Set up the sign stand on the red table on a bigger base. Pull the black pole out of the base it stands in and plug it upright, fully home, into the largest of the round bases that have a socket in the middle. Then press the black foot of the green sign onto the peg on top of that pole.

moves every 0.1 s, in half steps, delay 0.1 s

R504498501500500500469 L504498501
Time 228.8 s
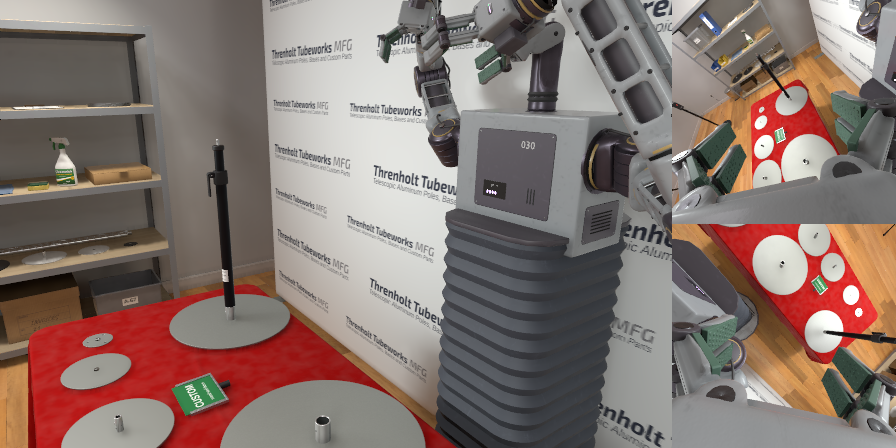C515 R542487588475594478410486542112e574497675 L545493470448552568585524547112e620548405

R496500499
R485504493498498500500
R462512485494494499500
R439522477488492500500
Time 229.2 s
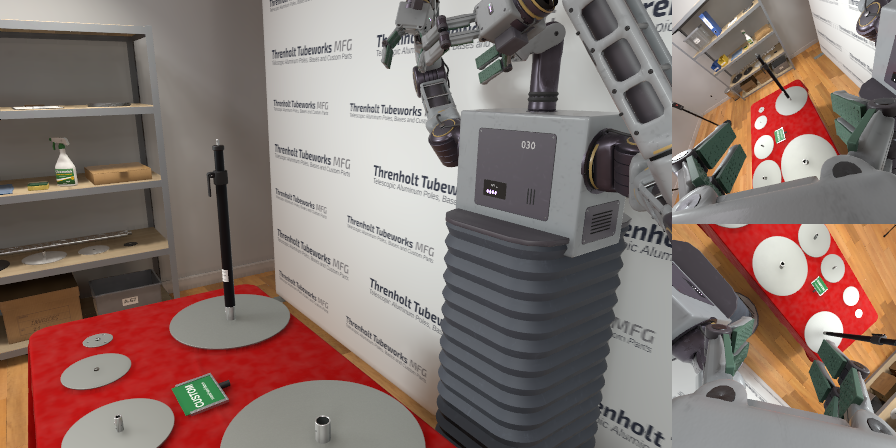C515 R539488587476594477410487541081e573497675 L545493470448552568585524547112e620548405

R420530472486490500500 L500498502
R408534470484490499500
R404538469484490499500
R406542471482490501500
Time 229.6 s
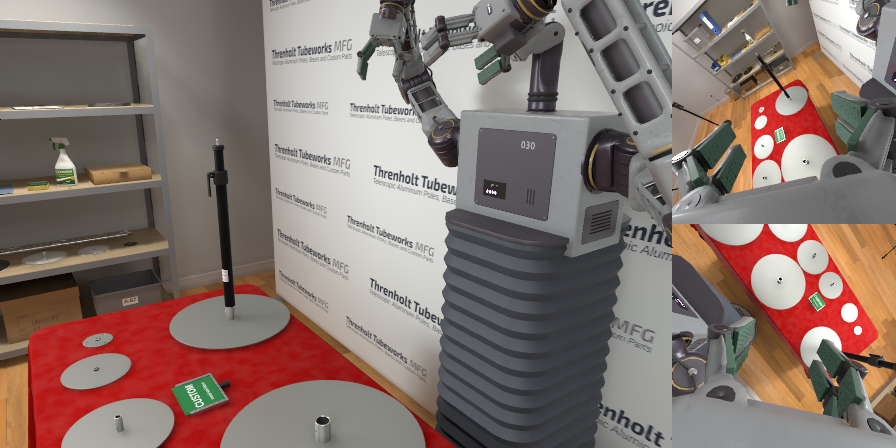C515 R521494580479592466407492535081e562501676 L545493470448552568585524547112e620548405

R407548473482490501500
R410552478482490499500e437556501
R413554485482492499500e443562500
R419556488482494499500e455560500
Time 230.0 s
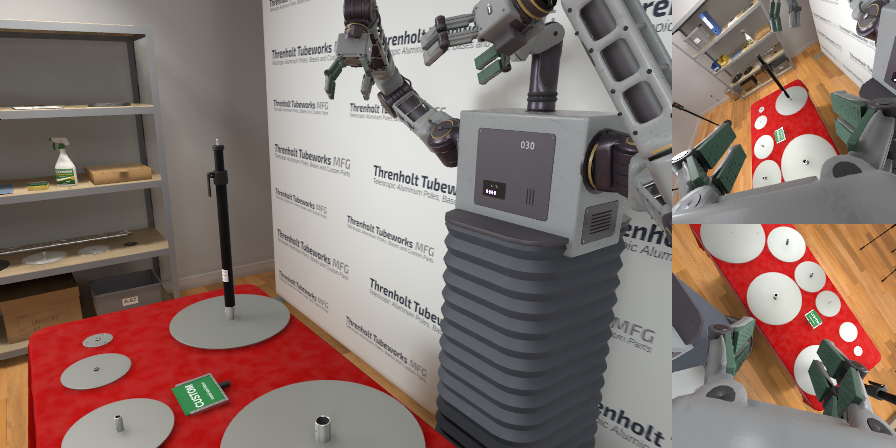C515 R501505575484587453404498529081e547511676 L545493470448552568585524547112e620548405

R424558491484496499500e489530504
R429558498486498500500e525498510
R436560505486500500500e529492509
R437568509484502499500e527496509
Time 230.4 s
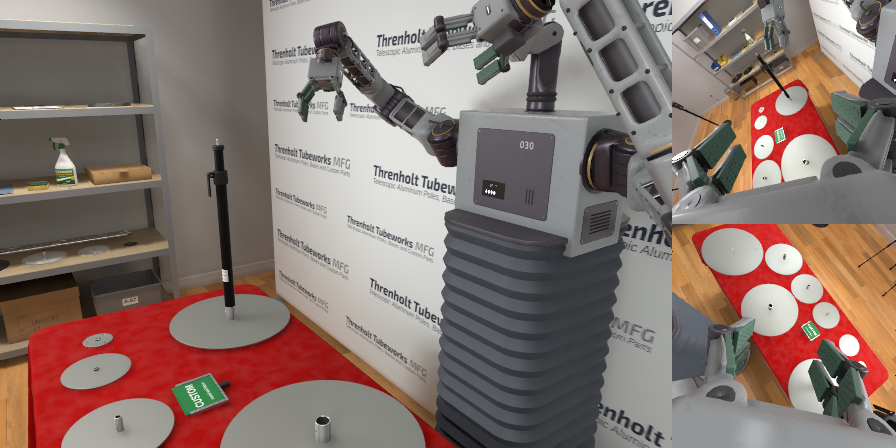C515 R484518573487581443403503525081e545518677 L544493470448552568585524547112e620548405

R434576515484504499500e521500508
R435582523484506499500
R438586528486506500500
R445588533486510500500
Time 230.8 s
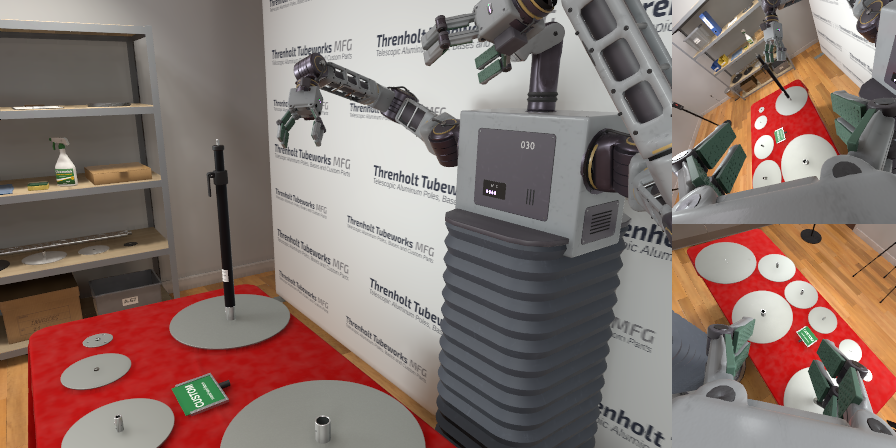C515 R470535576488574434404508527081e550518679 L545493470448552568585524547112e620548405

R453588536488512500500
R460590542490516500500
R462590544490518500500
R465590547492520501500
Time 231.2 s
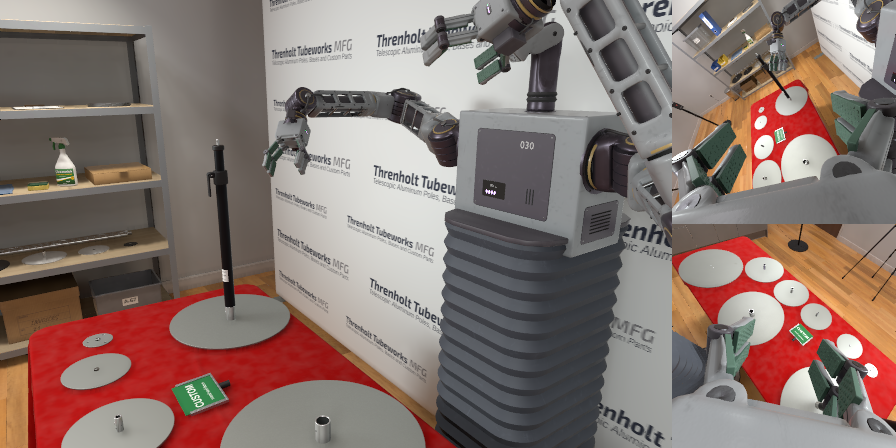C515 R458557585481567428407512535081e554519681 L545493470448552568585524547112e620548405

R467590549494522501500
R471590552494524501500
R471588552495526503500
R472588554497528504500
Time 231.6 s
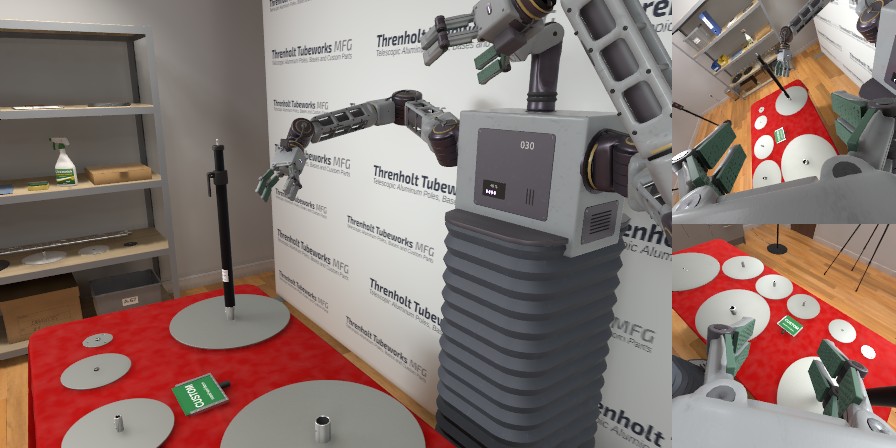C515 R452575594471563428413514548081e556519681 L545493470448552568585524547112e620548405

R472588554497532506500
R472586554499534506500
R471584552499536508500
R470578545501538508500
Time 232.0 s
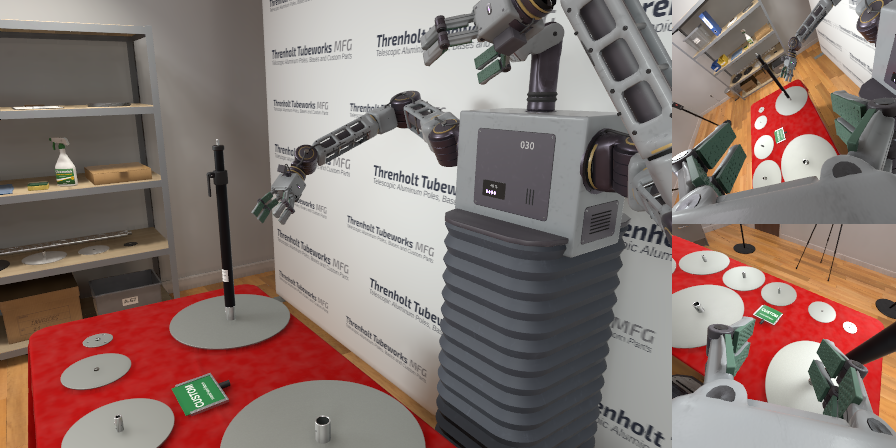C515 R444596607450560437428512568081e557522682 L545493470448552568585524547112e620548405

R468570541500538510500
R469562537502538511500
R465556535504538511500
R467550529504536511500
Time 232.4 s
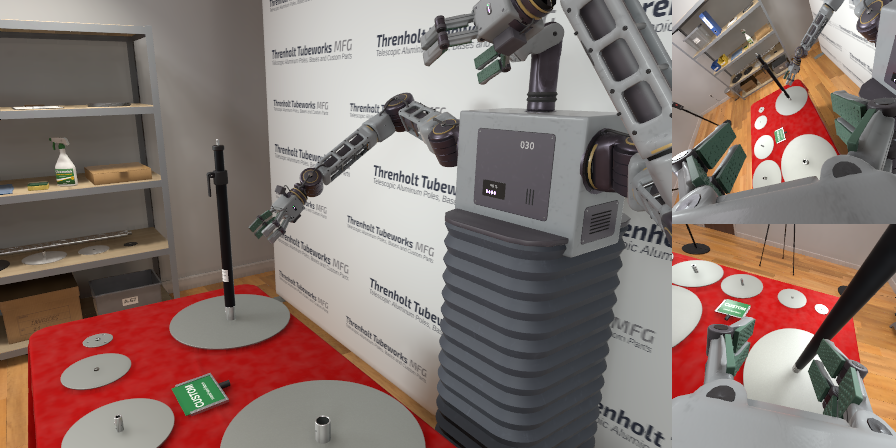C515 R437609614433557452446507584081e553523681 L545493470448552568585524547112e620548405

R466546522504536511500
R466540518504534511500
R469536517504532511500
R478524512503524509500
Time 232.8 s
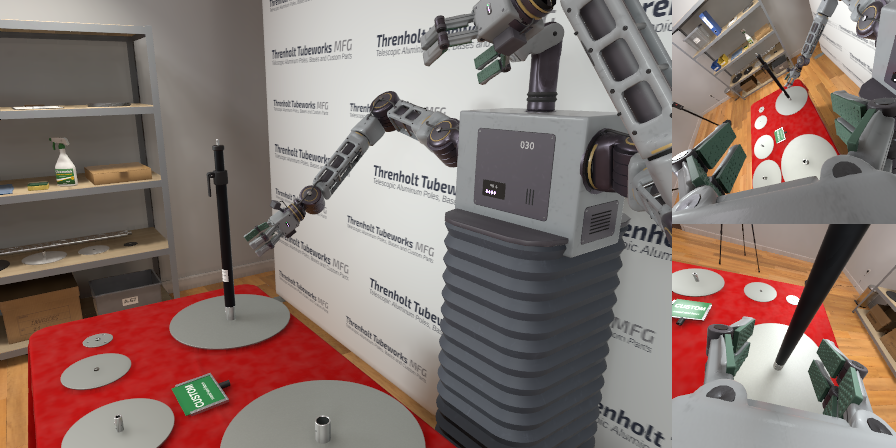C515 R429620619420552471468502595081e541522677 L545493470448552568585524547112e621548405

R487512506501514506500
R496504501501508504500
hold
hold
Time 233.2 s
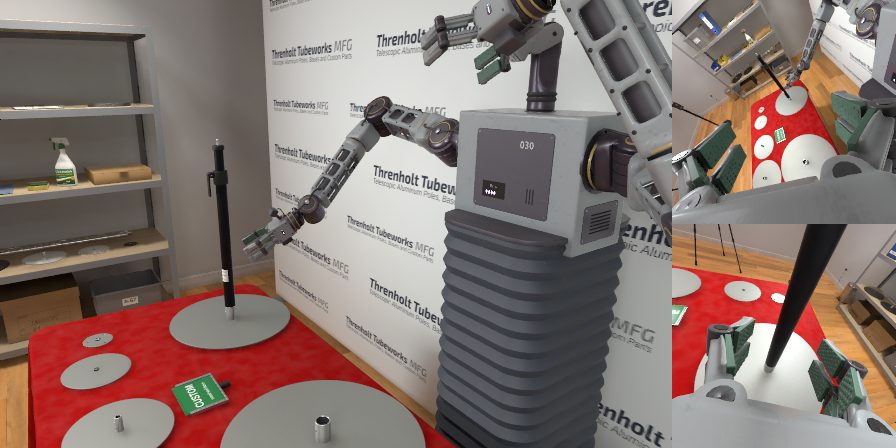C515 R426623621415549480477499597081e536526675 L545493470448552568585524547112e621548405

hold
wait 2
R502494500
R504492499
hold
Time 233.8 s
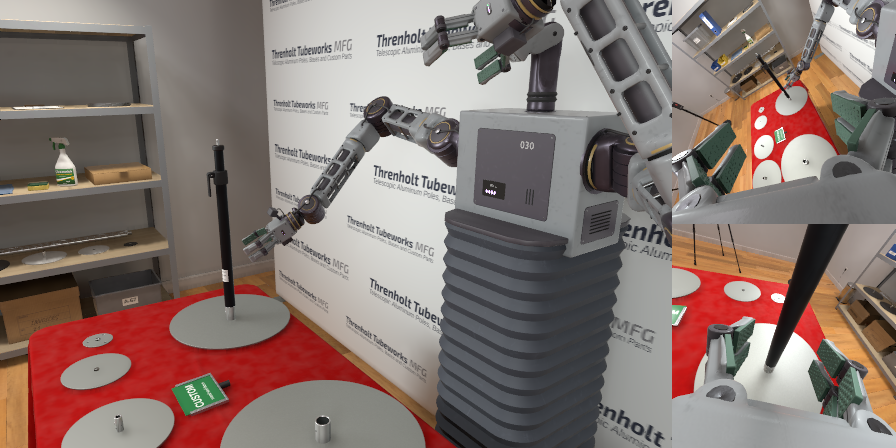C515 R426623621415549480477500597081e536526675 L545493470448552568585524547112e621548405

R504494499
hold
hold
R492498499
R479500494
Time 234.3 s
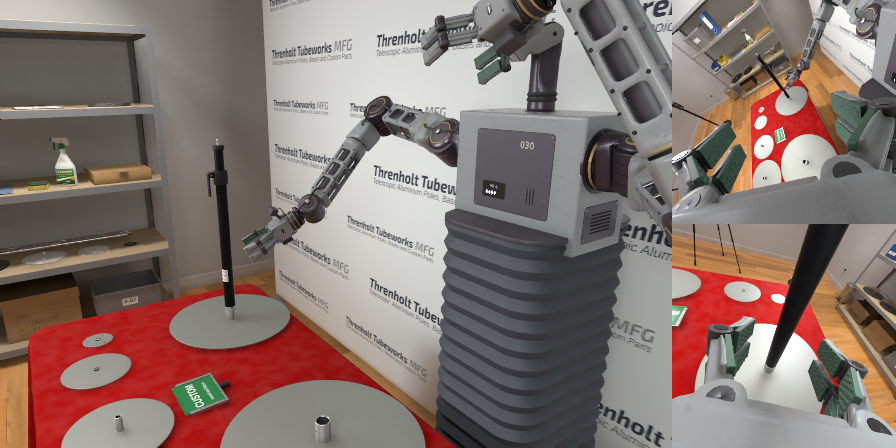C515 R426622621415549480477500597081e536526675 L545493470448552568585524547112e621548405

R457504490498500500500
R442508486498500500473
R440506485
R449504487
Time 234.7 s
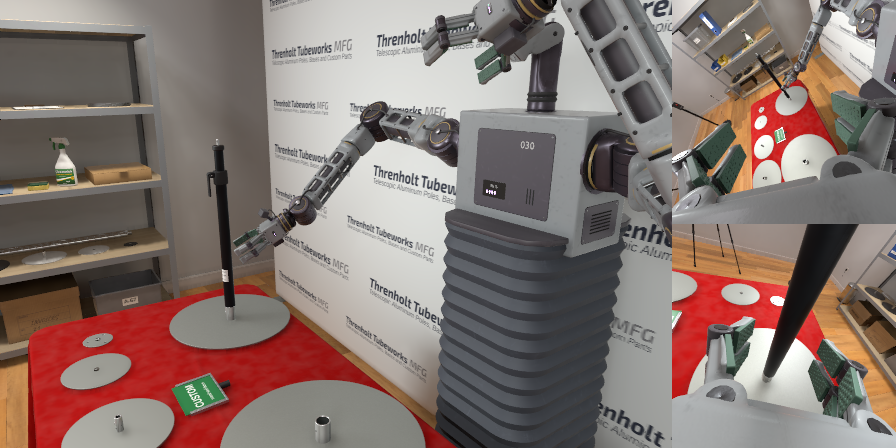C515 R417624619415549480477501597078e532532673 L545493470448552568585524547112e621548405

R463498491
R477496494
R489494496
R498496498
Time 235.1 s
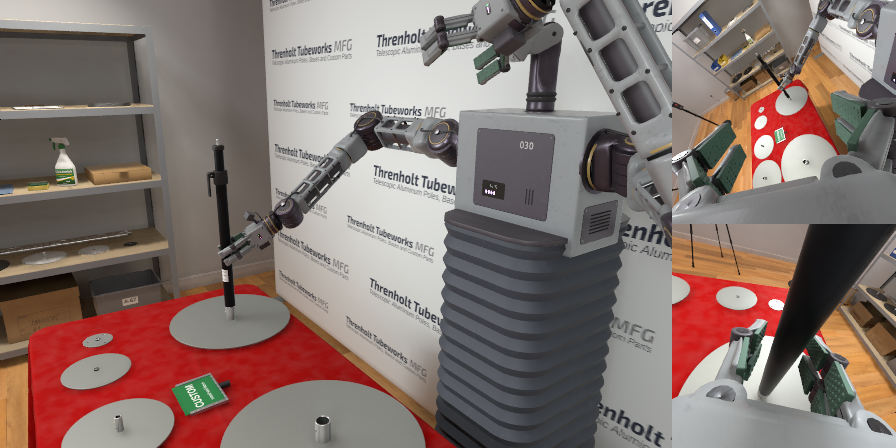C515 R408625617415549480477501597054e528538671 L544493470448552568585524547112e621548405

hold
hold
hold
R504496501500500500460
R504494501500500500460
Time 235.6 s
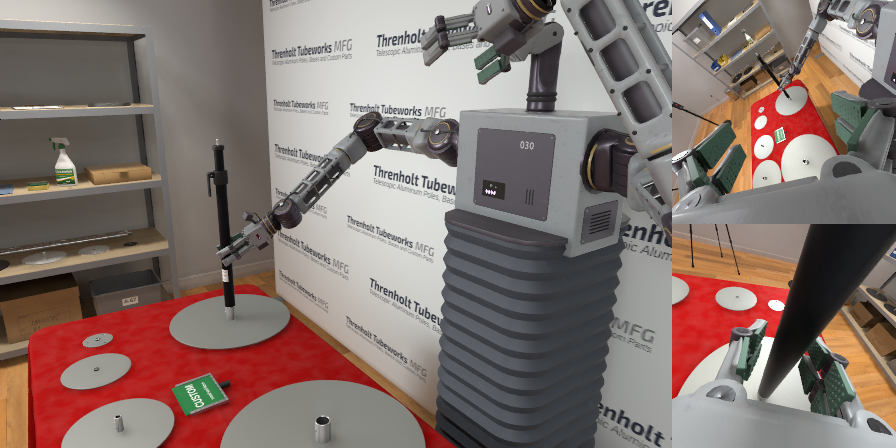C515 R407625616415549480477500597054e527538671 L545493470448552568585524547112e621548405

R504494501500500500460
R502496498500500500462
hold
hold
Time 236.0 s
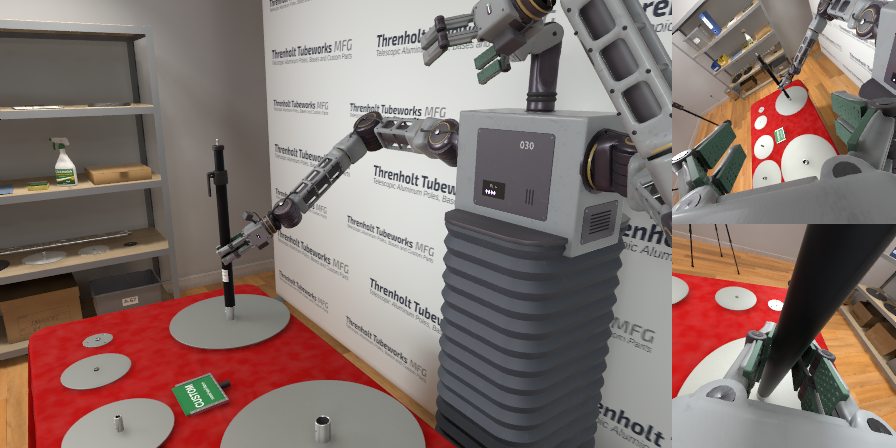C515 R407625617415549480477500597032e527538671 L545493470448552568585524547112e621548405

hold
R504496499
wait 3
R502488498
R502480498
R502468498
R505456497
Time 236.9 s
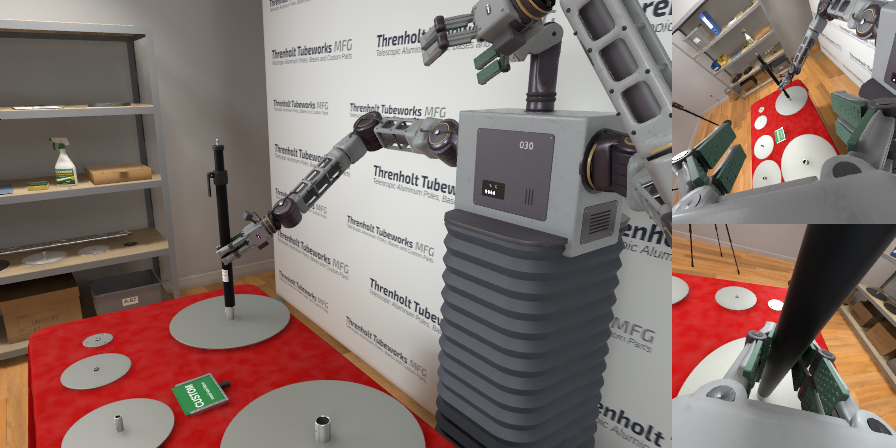C515 R407625617416550480477500597032e527538671 L544493470448552568585524547112e621548405

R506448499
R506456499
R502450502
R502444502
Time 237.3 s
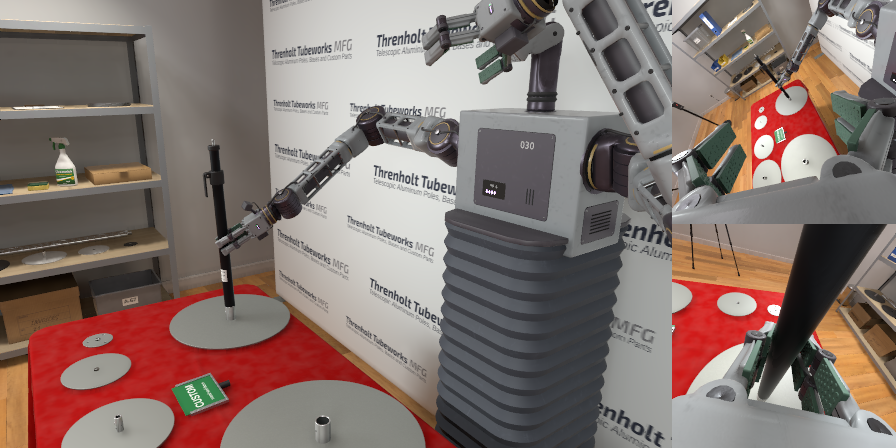C515 R408616616415549480477500597033e529533672 L545493470448552568585524547112e621548405

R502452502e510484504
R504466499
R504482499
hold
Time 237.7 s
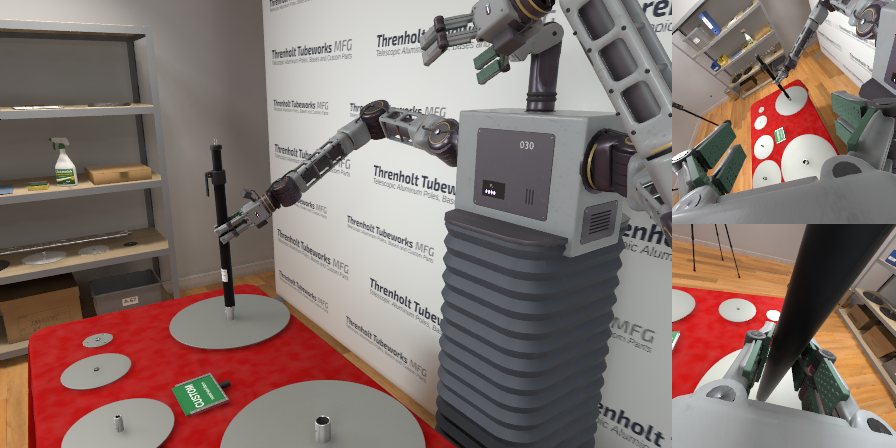C515 R408607617415549480477501597033e532528673 L544493470448552568585524547112e620548405

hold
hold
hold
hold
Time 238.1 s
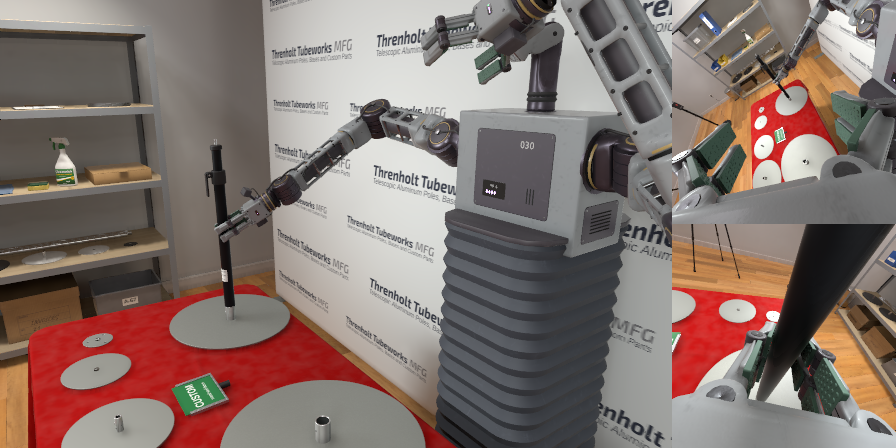C515 R408606616415549480477500597032e532528673 L545493470448552568585524547112e621548405

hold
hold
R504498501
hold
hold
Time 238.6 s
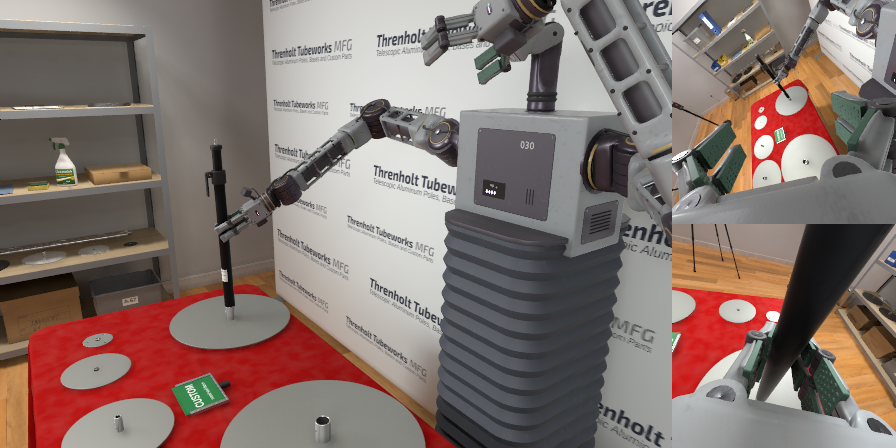C515 R408606617415549480477501597032e532528673 L545493470448552568585524547112e621548405

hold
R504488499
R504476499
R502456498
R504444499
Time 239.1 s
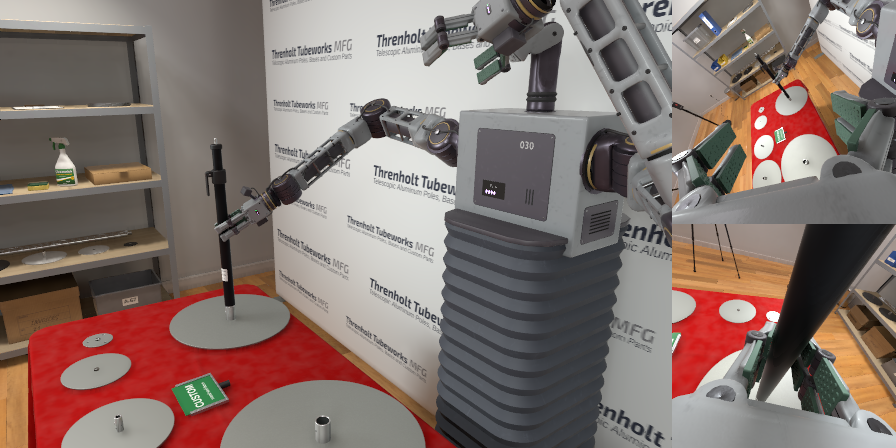C515 R408605617416550480477501597032e533527673 L544493470448552568585524547112e621548405

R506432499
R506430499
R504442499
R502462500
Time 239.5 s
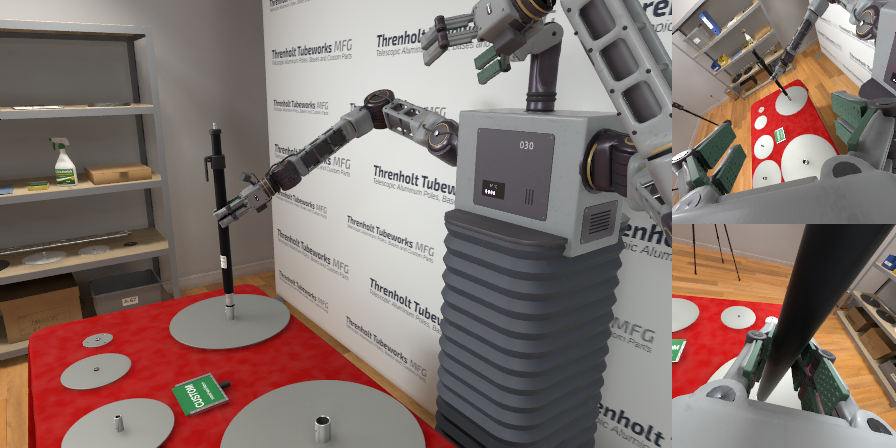C515 R408593616416550480477501597032e535519673 L545493470448552568585524547112e621548405

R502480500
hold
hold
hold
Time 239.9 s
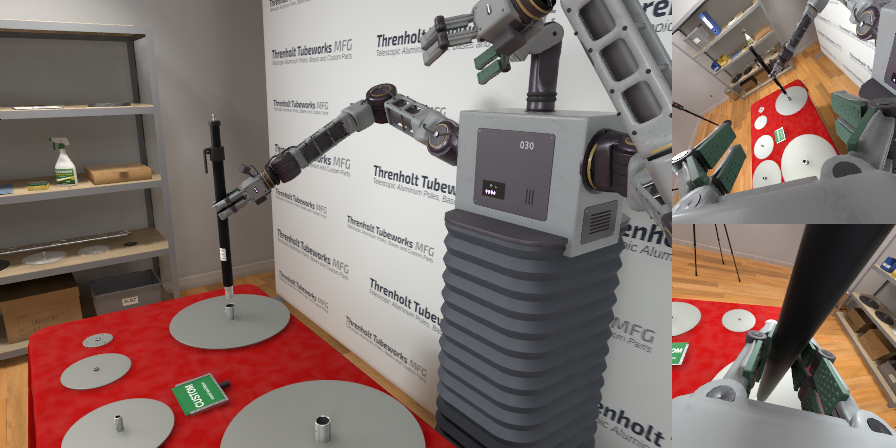C515 R408589616416550480477501597032e536516672 L544493470448552568585524547112e621548405

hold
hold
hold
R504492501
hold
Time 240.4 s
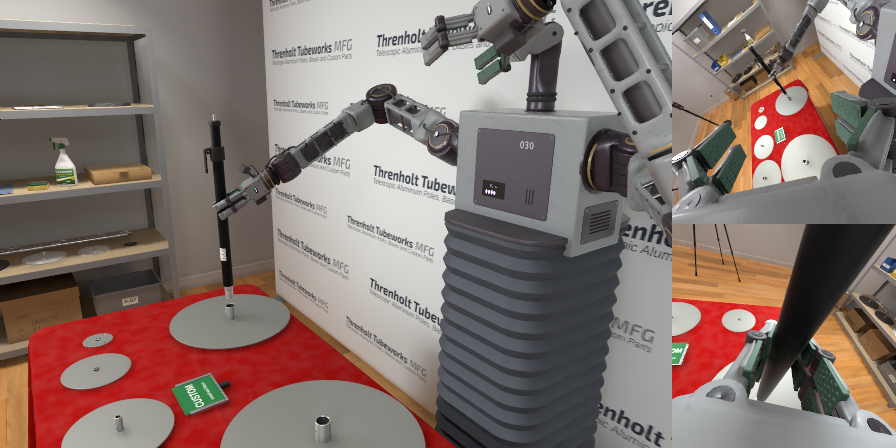C515 R408588616415549480477501597032e536516672 L545493470448552568585524547112e621548405

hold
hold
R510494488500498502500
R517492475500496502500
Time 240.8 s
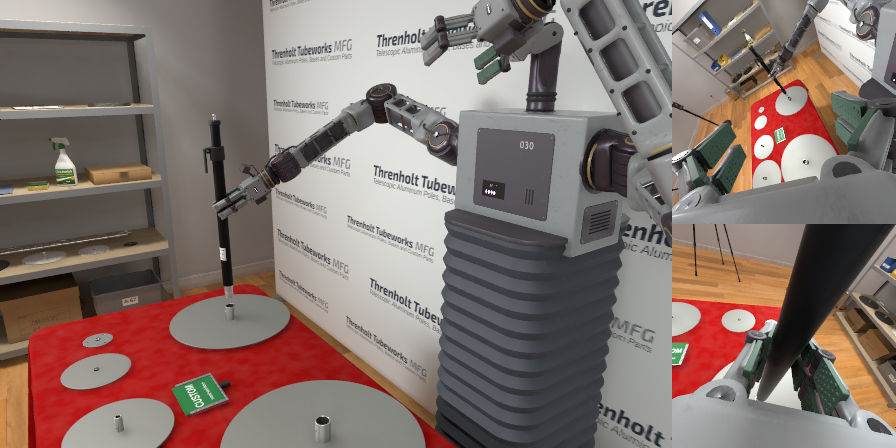C515 R408588616415549480477500597032e536515672 L545493470448552568585524547112e621548405

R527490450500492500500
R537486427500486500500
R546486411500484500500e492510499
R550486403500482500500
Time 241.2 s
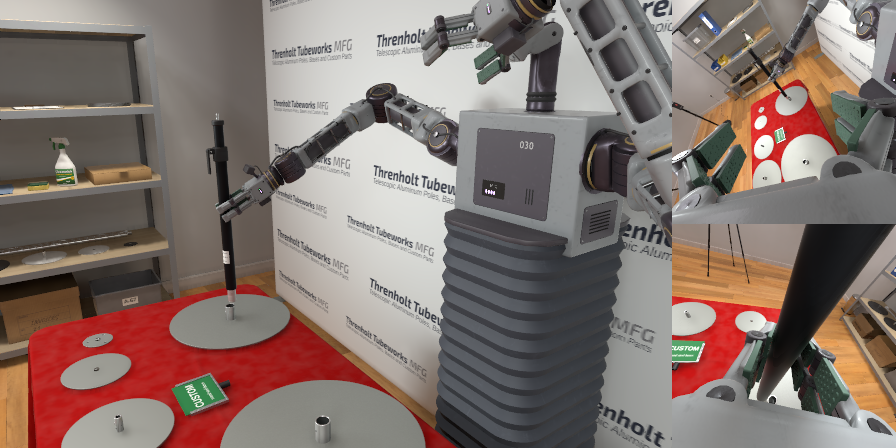C515 R415587602417549472468500595032e536516672 L545493470448552568585524547112e621548405

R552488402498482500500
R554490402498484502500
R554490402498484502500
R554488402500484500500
